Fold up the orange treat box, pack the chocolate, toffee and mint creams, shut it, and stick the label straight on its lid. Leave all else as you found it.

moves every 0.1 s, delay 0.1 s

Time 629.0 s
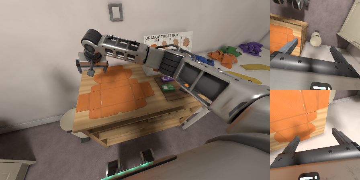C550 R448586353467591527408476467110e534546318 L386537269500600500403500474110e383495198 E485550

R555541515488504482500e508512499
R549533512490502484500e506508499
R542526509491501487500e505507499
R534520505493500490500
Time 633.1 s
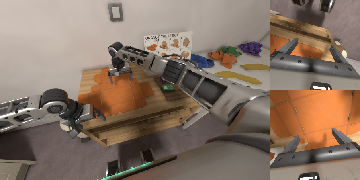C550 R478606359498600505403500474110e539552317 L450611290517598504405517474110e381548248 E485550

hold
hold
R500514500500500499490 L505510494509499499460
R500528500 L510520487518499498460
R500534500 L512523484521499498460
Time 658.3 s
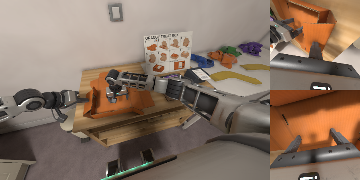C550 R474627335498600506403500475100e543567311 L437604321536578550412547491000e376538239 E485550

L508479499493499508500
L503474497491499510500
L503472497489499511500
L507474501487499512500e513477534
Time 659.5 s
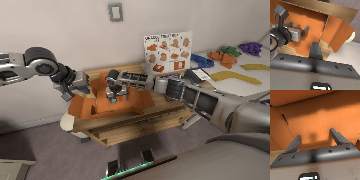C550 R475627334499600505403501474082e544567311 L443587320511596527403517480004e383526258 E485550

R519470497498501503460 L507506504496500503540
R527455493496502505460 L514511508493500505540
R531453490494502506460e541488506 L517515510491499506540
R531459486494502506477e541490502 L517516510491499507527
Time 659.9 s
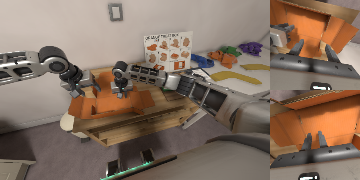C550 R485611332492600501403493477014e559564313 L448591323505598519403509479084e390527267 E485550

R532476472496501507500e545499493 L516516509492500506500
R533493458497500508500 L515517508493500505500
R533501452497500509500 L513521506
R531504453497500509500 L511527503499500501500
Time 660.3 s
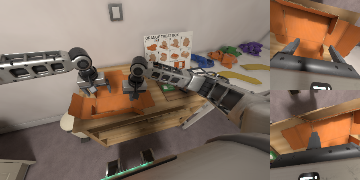C550 R498605319482598497404482478000e574565310 L454597326498600509402500478100e399528276 E485550

R522513461497500508500 L508532501
R510523471498500507500 L505535501e507514504
R500531480498500506500 L502537501
R494533486498500505500 L500537501
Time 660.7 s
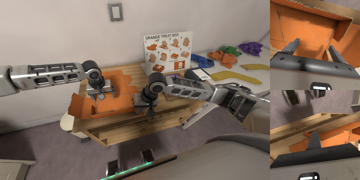C550 R505613303470595494407469479000e592569297 L457613327498600508403500478100e404536279 E485550

R495522493 L500535500
L500530500
L500520500
R500500499 L500512500
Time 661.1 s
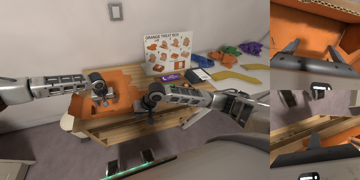C550 R504619301467594493408467479000e593572295 L457626327498600508402500478100e407544280 E485550

L500511500
L500513499
L500515499
hold
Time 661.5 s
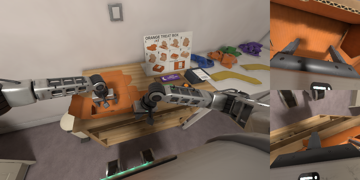C550 R503619301467594493408467479000e592572295 L457627328498600509402500478100e407545280 E485550

hold
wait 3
R499500503
hold
R500501503
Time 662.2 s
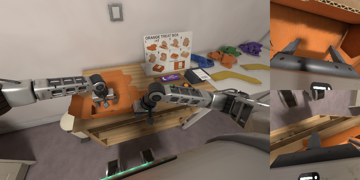C550 R503619302467594493408467479000e592572295 L457627328498600509402500478100e407545280 E485550

R500501502
hold
hold
R506508508
R513515516
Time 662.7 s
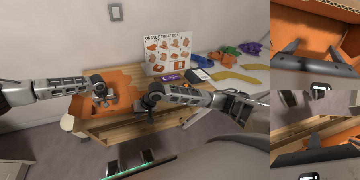C550 R503619302467594493408467479000e592572295 L457627328498600509402500478100e407545280 E485550

R517514524
R515508529
R509504534e501491506
R502503536e493494510
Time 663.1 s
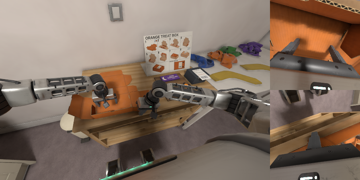C550 R510624312467594493408467479000e596568295 L457627328498600509402500478100e407545280 E485550

R490502534
R481501530
R473501522
R468501514
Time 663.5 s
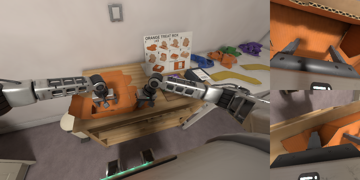C550 R505625326467594492408467479000e586570301 L457627328498600509402500478100e407545280 E485550

R465501505
R466501496
R471500488
R477500482
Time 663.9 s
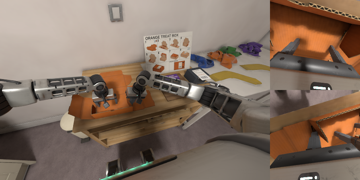C550 R492625327468594493408467479000e576573304 L457627328498600509402500478100e407545280 E485550

R485501481
R491502484
R495501491
R498501497
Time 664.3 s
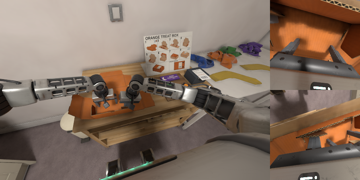C550 R485625318468594493408467479000e572575303 L457627328498600509402500478100e407545280 E485550

hold
hold
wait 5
R500502501
hold
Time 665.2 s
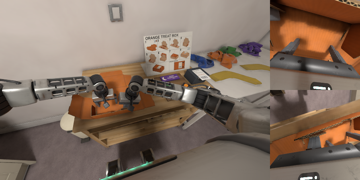C550 R485625318467594493408467479000e572575303 L457627328498600509402500478100e407545280 E485550

hold
hold
R507501513
R515501524
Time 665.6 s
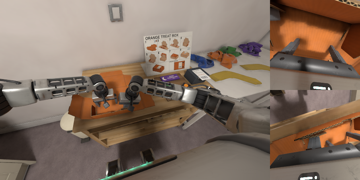C550 R486625320468594493408467479000e573575304 L457627328498600509402500478100e407545280 E485550

R522501525
R526501520
R528500518503500499500e521489499
R528499520507501497500
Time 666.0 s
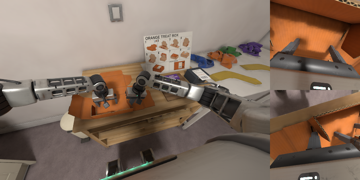C550 R497625329468595494408467478000e580571303 L457627328498600509402500478100e407545280 E485550

R525496529514502493500
R521494538519503490500
R517495543519503490500
R514498545518503491500
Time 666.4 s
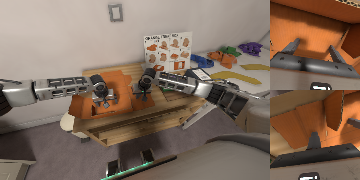C550 R506622344480596519404484476000e583567305 L457628328498600509402500478100e407545280 E485550

R511502545516503493500
R507504544513502494500
R503509534510501495500
R499512522507501497500
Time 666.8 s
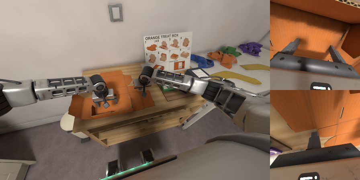C550 R510624361490592539403499477000e579567307 L457628328498600509402500478100e407545280 E485550

R498513510
R499510504
R496506500
R492504499500500499500
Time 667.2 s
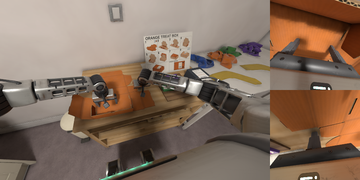C550 R509627364491590542402500478000e577569307 L457628328498600509402500478100e407545280 E485550

R489504498
R487504498
hold
R494503499
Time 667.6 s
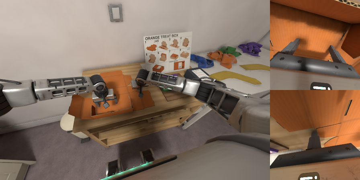C550 R507627363492590542402502478000e574569308 L456628328498600509402500478100e407545280 E485550

R493499499499499503500
R493494499499499505500e505496502
R492489499498498509500
R490488499496496513500
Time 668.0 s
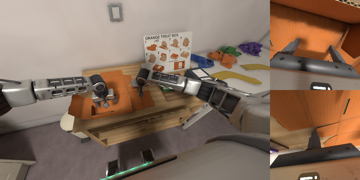C550 R506624363487590541403496477000e577567308 L457627328498600509402500478100e407545280 E485550

R488489498496495517500
R486490498496495519500
R482492497496495520500
R478495496496496520500
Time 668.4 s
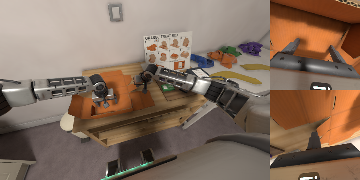C550 R504620363466587536407475473000e582567306 L456627328498600509403500478100e407545280 E485550

R473496495496497515500
R467497494497497509500
R470495499499499503500
R472496498500500498500
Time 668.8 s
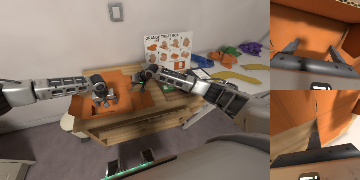C550 R492616361450581531414458471000e580569305 L457627328498600509403500477100e407545280 E485550

R472502496501501494500
R473507495502502493500
R478514496501502493500
R483520497501501494500e477503503
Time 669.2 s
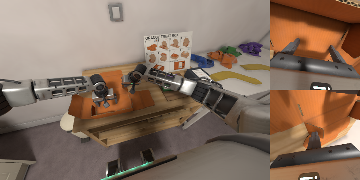C550 R482618359458584533410466472000e571570308 L457627328498600509403500477100e407545280 E485550

R486519497
R488514498500500499500
R492508499
hold
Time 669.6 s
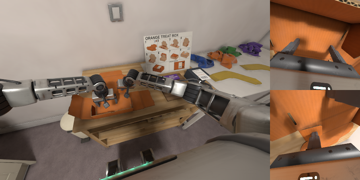C550 R476624358462586534409471472000e562572308 L457627328498600509403500477100e407545280 E485550

hold
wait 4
R495500500499500500534
R490499499
R490498499
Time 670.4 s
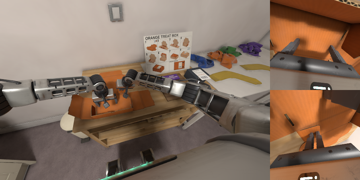C550 R474624357461586534409470472025e561572308 L457627328498600509403500477100e407545280 E485550

R495497502499499499500
R499491505496499496500
R507487508493500493500
R512487510490500490500
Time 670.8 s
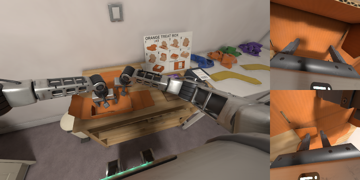C550 R473620358465589530408473472034e558570310 L457627328498600509403500477100e407545280 E485550

R514493511488500487500
R515501511490500486500
R517508512492500486500
R518511513493500486500
